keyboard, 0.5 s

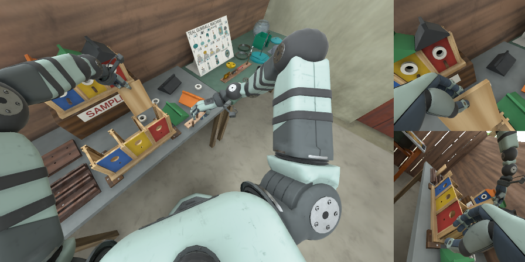R 7 504 390, -34 94 -5, -93 -34 -14, 24, tips 13 21 104, 18 58 106, 3 58 105, -10 58 102. L -313 406 490, 44 88 19, 68 -18 -71, 4, tips 13 -36 103, 18 -53 106, 3 -52 105, -9 -32 50. Base. Camera 1467, 0 85 53, 100 0 0

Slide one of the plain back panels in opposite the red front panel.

L> d22 r3 s22 i10 j10 x4
